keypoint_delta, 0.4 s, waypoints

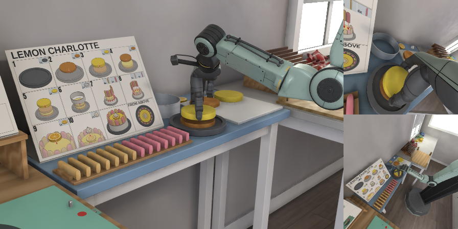R 91 425 1331, 0 100 0, 1 0 100, 101, tips 19 -2 149, 31 118 151, 8 117 150, -14 52 67. Base. Camera 486, 1 32 95, 100 -2 0

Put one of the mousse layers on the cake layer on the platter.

R500503501498500513497501484t500509501i500499501m500491500r500500500 B501500500
